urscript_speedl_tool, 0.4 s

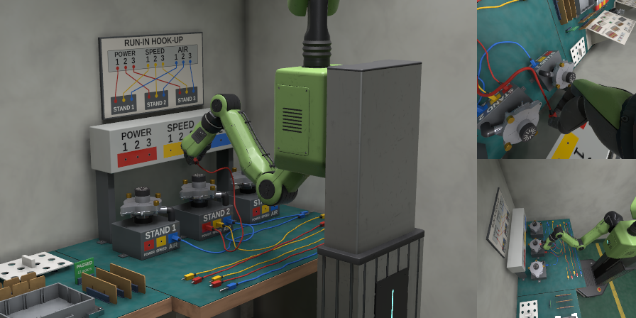R -132 477 2212, -12 61 79, -76 45 -46, 0, tips 18 37 124, 16 59 124, 7 45 63, -10 43 56. Base. Camera 733, 0 21 98, 100 1 0

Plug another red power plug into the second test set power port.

speedl(in_tool([0.001, -0.002, 0.000, 0.00, 0.00, 0.00]), a=5)
rq_move(255)
set_thumb([0.000, 0.000, 0.000])
set_index([0.000, 0.000, 0.000])
set_middle([0.000, 0.000, 0.000])
set_ring([0.000, 0.000, 0.000])
set_base([0.000, 0.000, 0.327])
